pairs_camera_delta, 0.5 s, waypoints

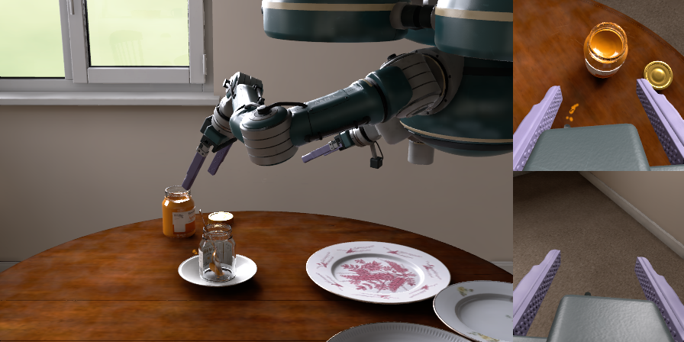R 158 -42 1716, -66 33 67, 64 -22 74, 80. L -116 10 1374, -41 71 57, 52 -33 79, 80. Camera 560, 0 -96 -29

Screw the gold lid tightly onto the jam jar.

R: position x=+0 y=+0 z=+0 rotation rx=-0.1 ry=-0.1 rz=+0.0 | L: position x=+71 y=+24 z=+130 rotation rx=-7.5 ry=-9.8 rz=-6.2
